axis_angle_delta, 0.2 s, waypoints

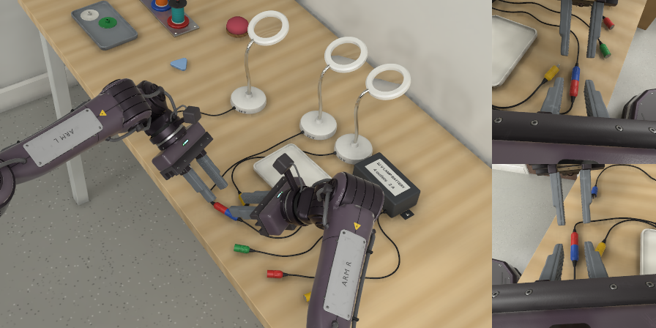R 639 -186 51, 18 81 -56, 98 -22 0, 29. L 655 -123 49, -16 -75 -64, -98 22 0, 29. Camera -186 -461 1106, 64 21 -74, 36 -93 4

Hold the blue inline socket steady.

right position: 0.3 1.3 -3.6; rotation: -0.37 0.93 0.04 0.1
left position: -0.6 -0.8 -3.5; rotation: -0.40 0.89 0.21 0.1
